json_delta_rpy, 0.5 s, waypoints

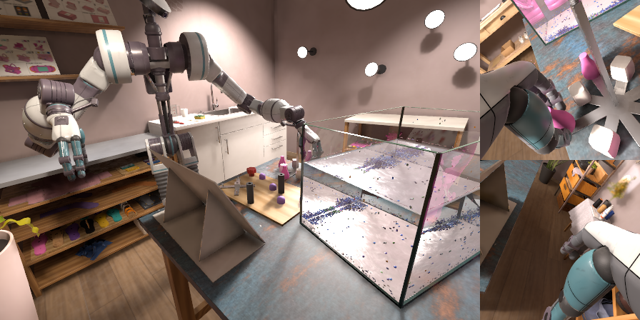R 447 -362 252, 0 0 -100, 100 0 0, 119, tips 21 -14 152, 30 130 154, 6 130 155. L 446 623 57, 0 0 -100, -98 -20 0, 32, tips 22 -31 153, 30 -84 154, 6 -83 154. Camera 1262 -199 470, -84 42 -34, 47 88 -7

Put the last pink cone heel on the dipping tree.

{"right": {"position": {"x": 0.5, "y": 0.1, "z": -0.8}, "thumb": {"thumb_x": -0.1, "thumb_y": 0.1, "thumb_z": 0.0}, "index": {"index_x": 0.0, "index_y": -0.1, "index_z": 0.0}}, "left": {"position": {"x": -2.0, "y": -3.5, "z": -8.0}, "grip": 0.14, "thumb": {"thumb_x": 2.9, "thumb_y": -25.2, "thumb_z": -7.6}, "index": {"index_x": -0.8, "index_y": 17.2, "index_z": -5.1}, "middle": {"middle_x": 0.5, "middle_y": 7.4, "middle_z": -2.9}}}
